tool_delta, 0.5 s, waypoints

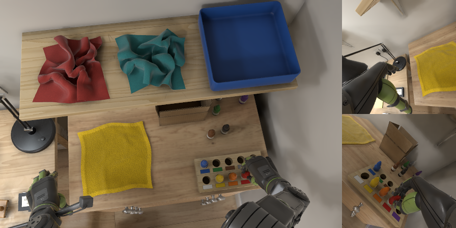R 260 966 126, -2 100 2, -33 -2 94, 8, tips 15 34 125, 25 58 126, 6 57 125, -10 43 56, -22 42 51. L -298 866 58, 0 100 0, 50 0 -86, 96, tips 15 12 123, 21 -106 124, 4 -106 125, -13 -107 122, -28 -104 102. Base. Camera 1044, 1 95 32, 100 -1 0

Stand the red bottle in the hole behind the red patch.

R500500510500500500492t502511497i498493498m500496499r500499500l501500500 L500500500500500500500
